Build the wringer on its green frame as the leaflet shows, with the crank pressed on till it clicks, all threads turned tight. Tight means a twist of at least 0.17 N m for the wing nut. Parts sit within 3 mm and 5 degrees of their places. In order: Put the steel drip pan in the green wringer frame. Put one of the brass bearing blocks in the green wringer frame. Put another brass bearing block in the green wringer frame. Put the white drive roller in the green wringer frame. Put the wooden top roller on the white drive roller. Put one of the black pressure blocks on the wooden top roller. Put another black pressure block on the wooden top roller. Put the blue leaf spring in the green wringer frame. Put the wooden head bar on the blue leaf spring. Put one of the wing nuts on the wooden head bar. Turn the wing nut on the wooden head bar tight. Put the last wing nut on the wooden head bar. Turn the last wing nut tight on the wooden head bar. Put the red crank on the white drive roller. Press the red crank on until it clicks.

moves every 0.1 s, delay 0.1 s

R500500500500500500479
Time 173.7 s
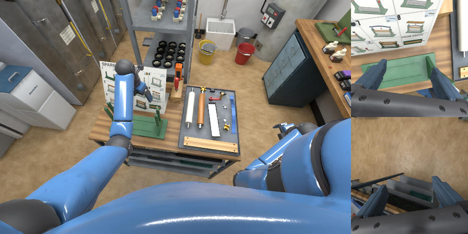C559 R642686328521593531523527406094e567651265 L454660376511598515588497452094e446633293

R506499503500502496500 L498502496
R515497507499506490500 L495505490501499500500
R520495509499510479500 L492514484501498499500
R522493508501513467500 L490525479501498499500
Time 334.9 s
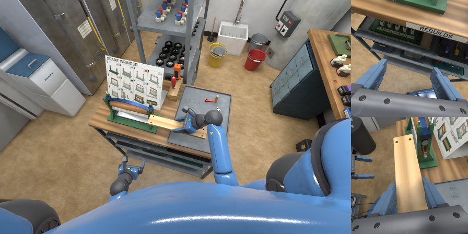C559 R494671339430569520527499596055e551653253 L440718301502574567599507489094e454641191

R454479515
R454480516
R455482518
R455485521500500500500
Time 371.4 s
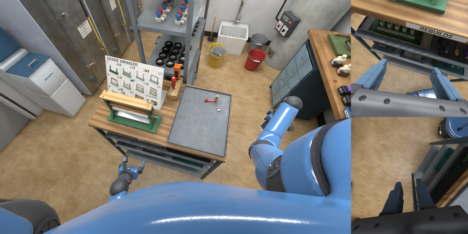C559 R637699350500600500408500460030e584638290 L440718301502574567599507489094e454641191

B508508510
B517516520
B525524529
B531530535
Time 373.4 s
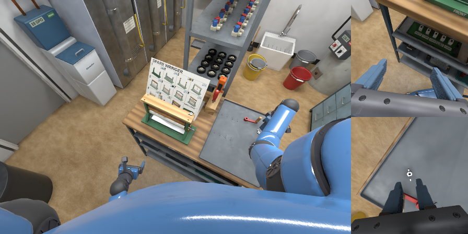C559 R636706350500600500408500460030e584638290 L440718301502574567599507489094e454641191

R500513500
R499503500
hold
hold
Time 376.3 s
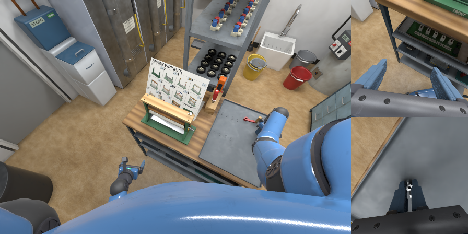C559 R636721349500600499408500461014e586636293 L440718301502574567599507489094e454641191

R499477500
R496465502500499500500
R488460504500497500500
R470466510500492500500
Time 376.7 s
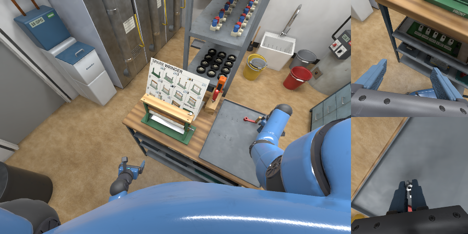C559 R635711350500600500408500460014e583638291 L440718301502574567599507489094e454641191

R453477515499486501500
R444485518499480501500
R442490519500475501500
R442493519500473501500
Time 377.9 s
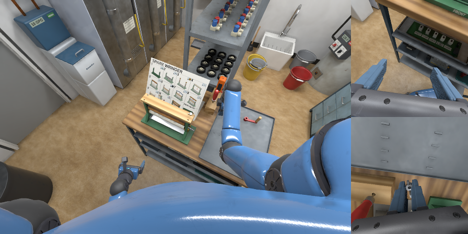C559 R562690370501600499496499400014e553644293 L440718301502574567599507489094e454641191

R442484509500472500500
R442484509500472500500
R443483508500472501500
R443482508500472501500
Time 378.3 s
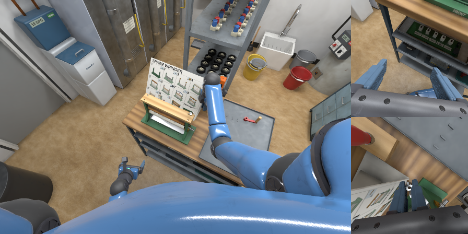C559 R536683374501600499539499408014e544641298 L440718301502574567599507489094e454641191

R443482508500472501500
R443481508500473501500
R443480507500474501500
R443479507501478501500
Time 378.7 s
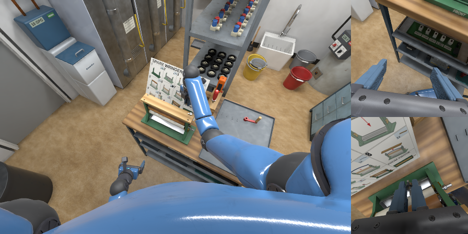C559 R511675377501600499574499433014e533634305 L440718301502574567599507489094e454641191

R444479508501483500500
R444479508500489500500
R444478508500494501500
R444479508
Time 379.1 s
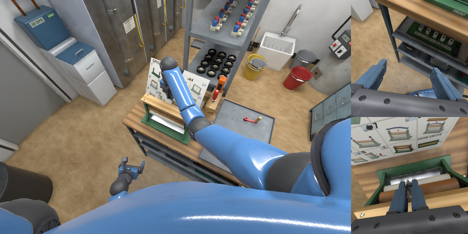C559 R486666381501600500587499451014e519623313 L440718301502574567599507489094e454641191

R445480507
R450486506
R459493505
R476505503
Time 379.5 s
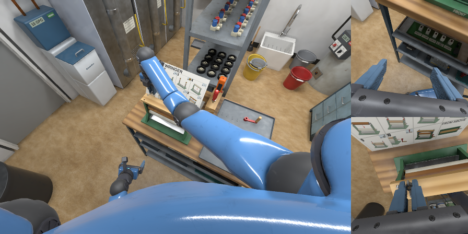C559 R463659384501600500588499452014e506606319 L440718301502574567599507489094e454641191

R492513502
R500511501
hold
hold
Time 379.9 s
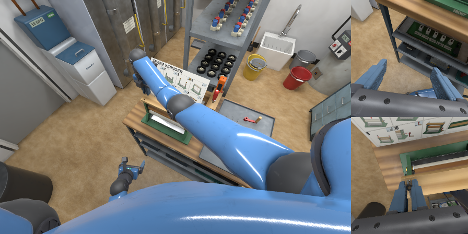C559 R458662384500600500588500452014e504604319 L440718301502574567599507489094e454641191

hold
hold
hold
R500500500
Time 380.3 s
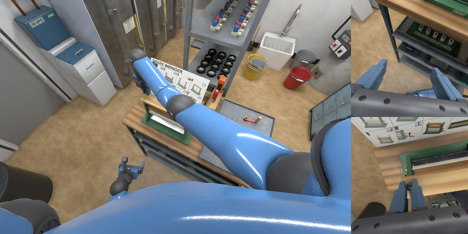C559 R458662384500600500588500452014e504604319 L440718301502574567599507489094e454641191

R500500500
R499499500
hold
hold
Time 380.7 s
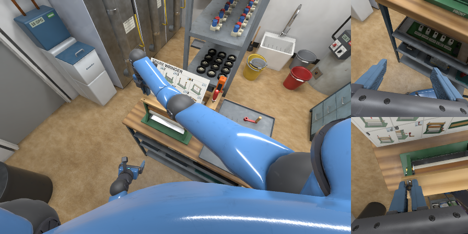C559 R458662384500600500588500452014e504604319 L440718301502574567599507489094e454641191

hold
R501501500
R501502500
R501504500
R501505500
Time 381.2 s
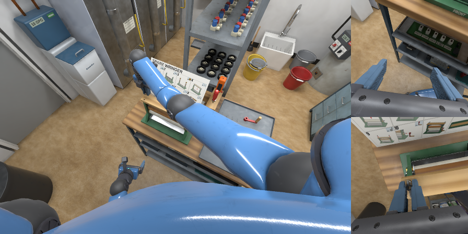C559 R458663384500600500588500452014e504604319 L440718301502574567599507489094e454641191

R500506499
R500506499
R499504500501504500500
R499501500501509500500
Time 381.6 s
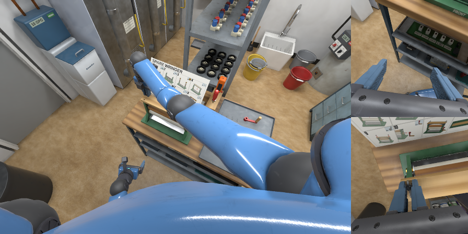C559 R458665384500600500587500450014e504604319 L440718301502574567599507489094e454641191

R500501499500511500500
R501501499500512500500
R501501500500512500500
R501501501500511500500
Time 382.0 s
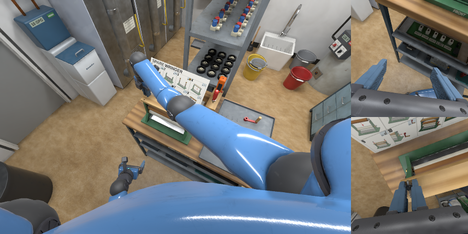C559 R458665384500600501578500437014e504605318 L440718301502574567599507489094e454641191

R500501500500511500500
R500501500500511500500
R500501500500507500500
hold
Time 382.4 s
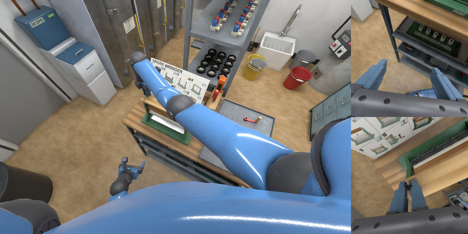C559 R458665384500600501567500426014e504604319 L440718301502574567599507489094e454641191

hold
R500501500500500500526
hold
hold
hold
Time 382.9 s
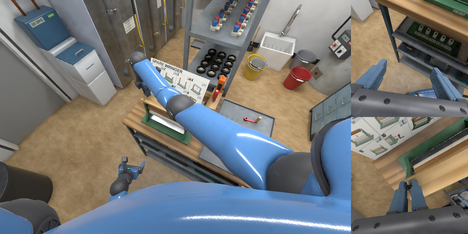C559 R458666384501600501566500425024e504604319 L440718301502574567599507489094e454641191

hold
hold
R501499499
R503495496
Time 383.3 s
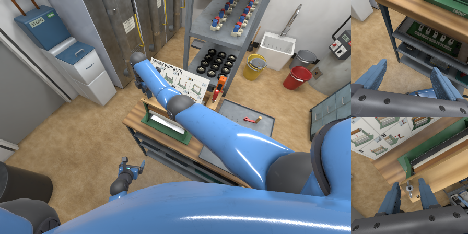C559 R458666384501600501566500425040e504604319 L440718301502574567599507489094e454641191

R506491494
R514493502
R521498509499500500500
R522500500
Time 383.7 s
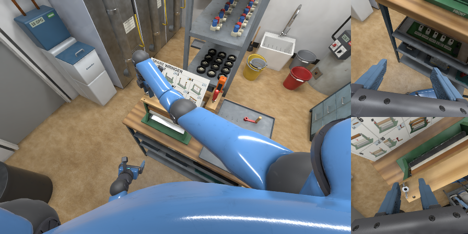C559 R464663385500600500566500425040e508609319 L440718302502574567599507489094e454641191

R517500485
R504501476
R489500475
R478499479
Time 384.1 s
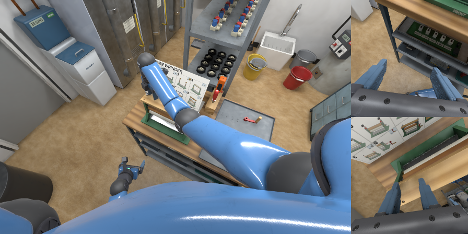C559 R467663378500600500566500425040e511617313 L440718301502574567599507489094e454641191

R473500486
R476500503
R483500518
R498500525
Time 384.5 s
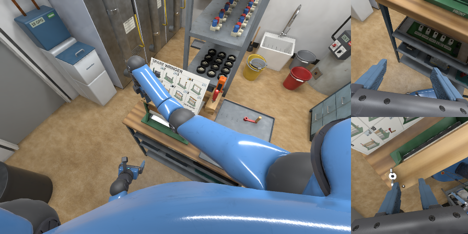C559 R456663377501600500566499425040e504611315 L440718302502574567599507489094e454641191

R513500524
R523500519
R526499511
R523499496
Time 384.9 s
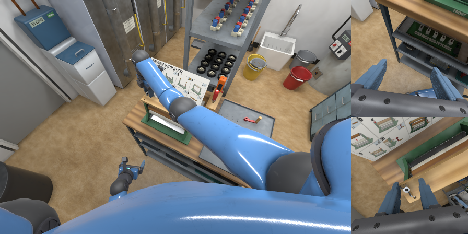C559 R464663385500600500566499425040e508608318 L440718301502574567599507489094e454641191

R517500481
R502501475
R486501476
R477500481
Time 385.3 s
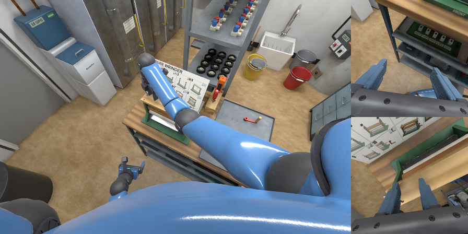C559 R466664378500600500566500425040e511618313 L440718301502574567599507489094e454641191

R474500489
R477500505
R484500519
R499499525
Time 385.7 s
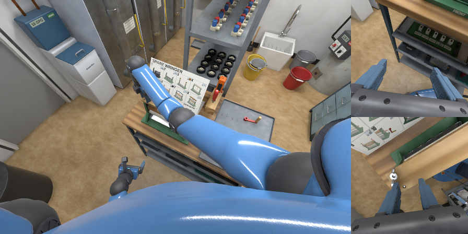C559 R456664378501600500566499425040e504610315 L440718302502574567599507489094e454641191

R515499523
R524500518
R526500509
R523499494
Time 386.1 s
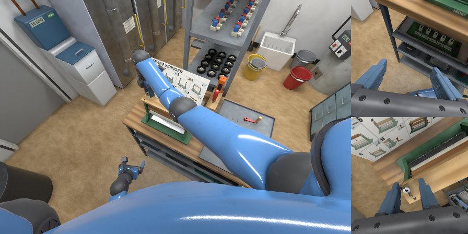C559 R464664385500600500566500425040e508609318 L440718301502574567599507489094e454641191

R515500480
R499500475
R485500476
R476500482
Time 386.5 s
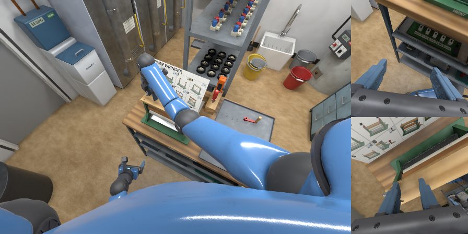C559 R466664377500600500566500425040e510618313 L440718301502574567599507489094e454641191

R473500491
R478500507
R487500521
R502500525
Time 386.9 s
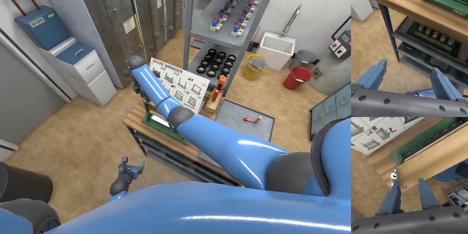C559 R456664378501600500566499425040e504610315 L440718302502574567599507489094e454641191

R516500523
R525500516
R526499507
R521500491
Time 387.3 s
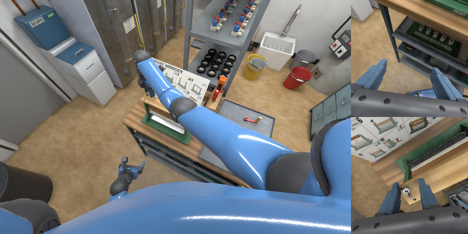C559 R464664385500600500566499425040e507607318 L440718301502574567599507489094e454641191

R513500479
R498500475
R484500477
R476500484
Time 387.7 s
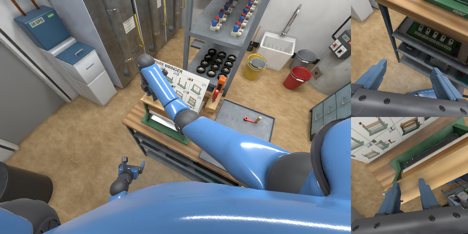C559 R466664377500600500566500425040e510618313 L440718301502574567599507489094e454641191

R473500494
R479500509
R489500521
R504499523
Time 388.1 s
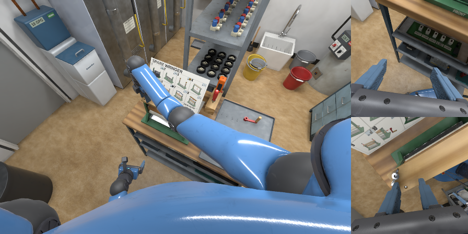C559 R457664377501600500566499425040e505613313 L440718302502574567599507489094e454641191

R515499520
R509500513
R497501505
R493504500
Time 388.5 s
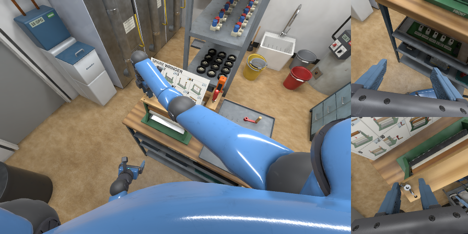C559 R458664384500600500566499425040e504604319 L440718301502574567599507489094e453641191

R496507499
R499505500
hold
hold
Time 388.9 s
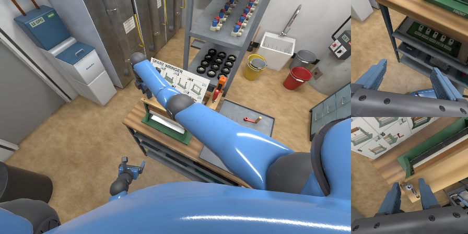C559 R458667384501600500566499425040e504603319 L440718301502574567599507489094e454641191

hold
hold
hold
R499499500500500500460
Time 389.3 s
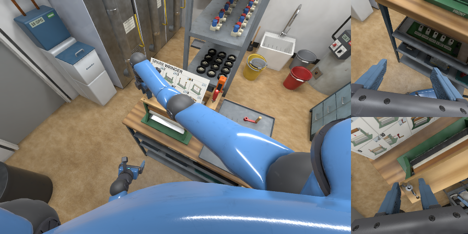C559 R458667384500600500566500425040e504604319 L440718301502574567599507489094e454641191

hold
R500500500
hold
hold
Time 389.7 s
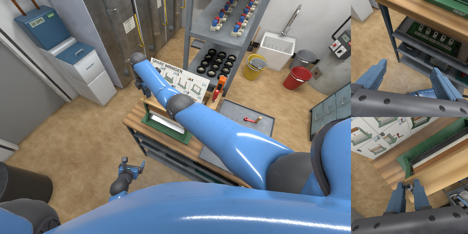C559 R458667384500600500566500425014e504604319 L440718302502574567599507489094e454641191

R501500500500500500500
R501500500500510500500
R501500500500529500500
R501500500500541500500
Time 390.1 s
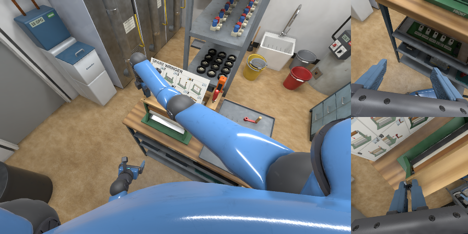C559 R458667384500600500557500418014e504604319 L440718301502574567599507489094e454641191

R501499500500542500500
R501499500500537500500
R501499499499532500500
R501499499499523500500
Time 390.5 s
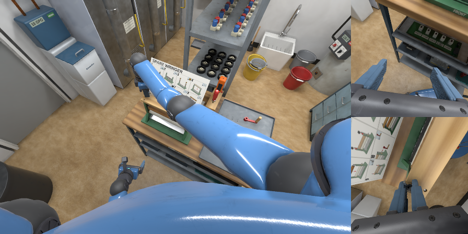C559 R458667384500600501505501400014e504605319 L440718301502574567599507489094e454641191

R501499499499512500500
hold
hold
R501499499499503500527
hold
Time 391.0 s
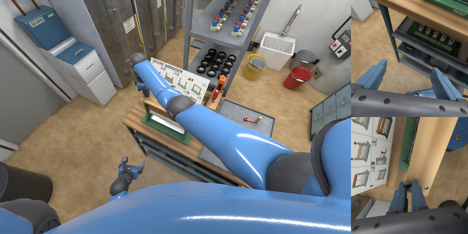C559 R458667384500600501491501400014e504605319 L440718301502574567599507489094e454641191

hold
hold
hold
hold
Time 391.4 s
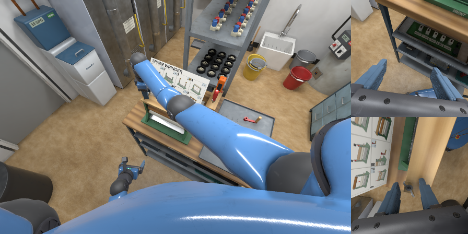C559 R458666384500600500489500401041e504604319 L440718301502574567599507489094e454641191

R500499500
R500490500
R500481499
R500475499
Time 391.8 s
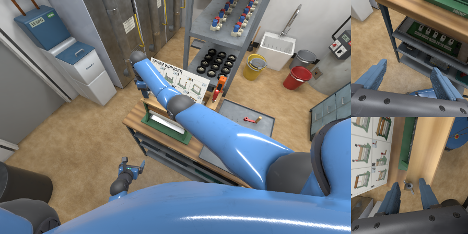C559 R458663384500600500489500401041e504604319 L440718301502574567599507489094e454641191

R500475499
R500484500
R500495500
hold
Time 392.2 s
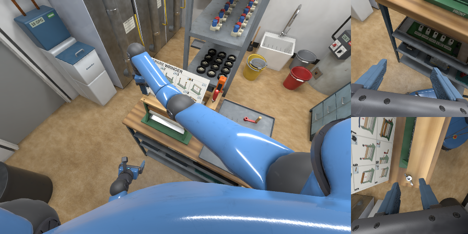C559 R458655384500600500489500401041e504604319 L440718301502574567599507489094e454641191

hold
B498497500
B492490500
B486481500
B484477500
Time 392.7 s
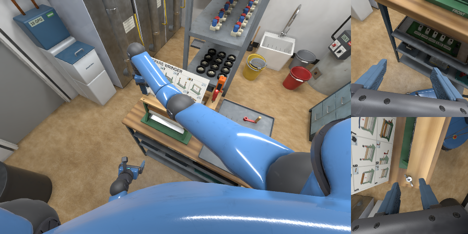C559 R459656384501600500489500401041e507604317 L441718301502574567599507489094e457641189

B487481500
hold
hold
hold
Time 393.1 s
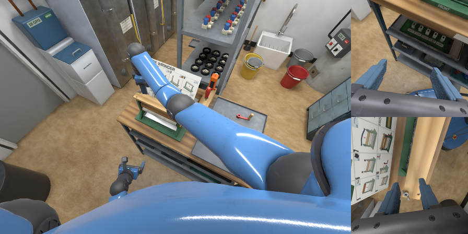C559 R456654385499600501489500401041e500604321 L438717302501574567599508489094e449641193

hold
hold
hold
hold
